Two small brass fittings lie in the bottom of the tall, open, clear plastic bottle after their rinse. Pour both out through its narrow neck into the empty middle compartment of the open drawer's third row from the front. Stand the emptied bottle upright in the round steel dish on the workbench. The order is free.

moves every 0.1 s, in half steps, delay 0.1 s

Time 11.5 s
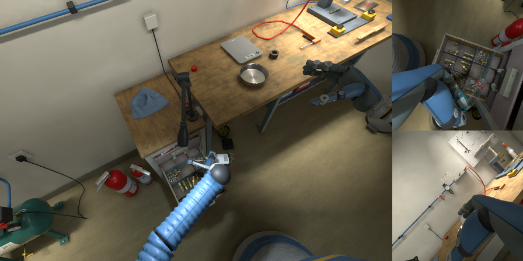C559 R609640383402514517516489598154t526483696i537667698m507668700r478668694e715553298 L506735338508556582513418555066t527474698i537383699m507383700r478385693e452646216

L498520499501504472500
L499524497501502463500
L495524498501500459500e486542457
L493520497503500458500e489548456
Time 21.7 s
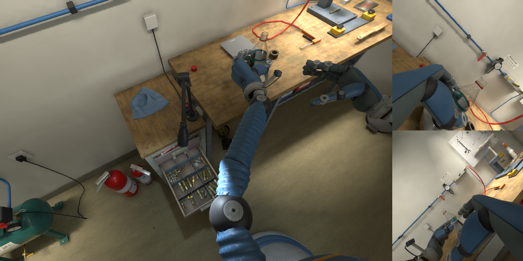C559 R609640384402514517516489598154t526483696i537667698m507668700r478668694e715553298 L564650435557522579581501441079t527480698i537376700m507376700r478378693e513629261

L450478430t499508500r500487500
L439474416
L437474411e391490454
L444478420e406494451
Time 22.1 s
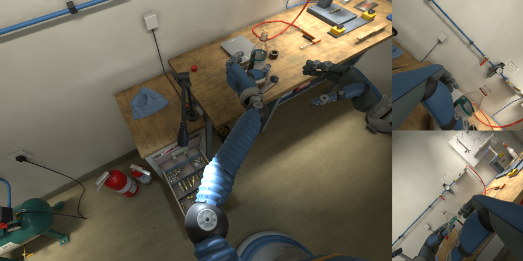C559 R609640383402514517516489598154t526483696i537667698m507668700r478668694e715553298 L556647424556522580582502443110t526494698i537358700m507358700r478357694e496627255

L456482437
L475486463
hold
hold
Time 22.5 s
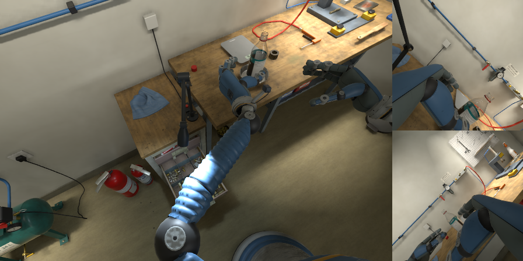C559 R609640383402514517516489598154t526483696i537667698m507668700r478668694e715553298 L547644412556522580582501442111t526494698i537358700m507357700r478357694e480625247

hold
hold
hold
hold
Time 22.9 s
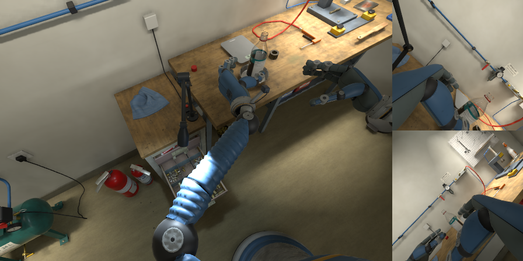C559 R609640384402514517516489598154t526483696i537667698m507668700r478668694e715553298 L548644412557522579581501441111t526494698i537358700m507357700r478357694e480624246

hold
L500496496
hold
hold
L499496497502500501500
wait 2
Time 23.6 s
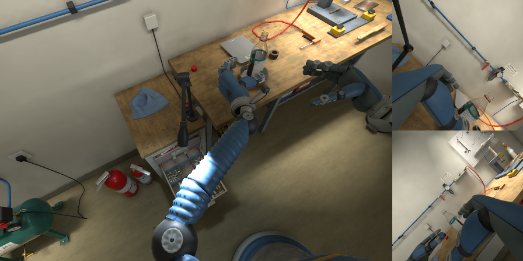C559 R609640383402514517516489598154t526483696i537667698m507668700r478668694e715553298 L548643412557522579581502441111t526494698i537358700m507357700r478357694e480624246

L500496496500500500500
hold
hold
hold
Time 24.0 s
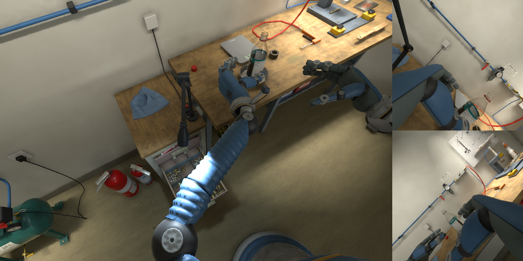C559 R609640384402514517516489598154t526483696i537667698m507668700r478668694e715553298 L548644412557522579581502441111t526494698i537358700m507357700r478357694e480625246

hold
hold
hold
hold
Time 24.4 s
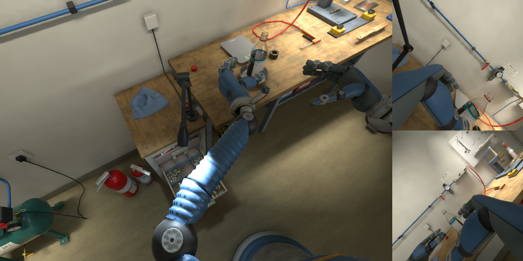C559 R609640384402514517516489598154t526483696i537667698m507668700r478668694e715553298 L548644412557522579581502441111t526494698i537358700m507357700r478357694e480625246

hold
hold
hold
hold
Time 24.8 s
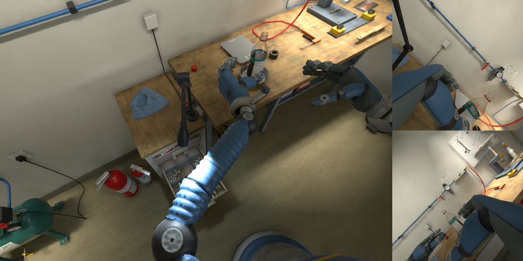C559 R609640384402514517516489598154t526483696i537667698m507668700r478668694e715553298 L548644412557522579581502441111t526494698i537358700m507357700r478357694e480625246

done
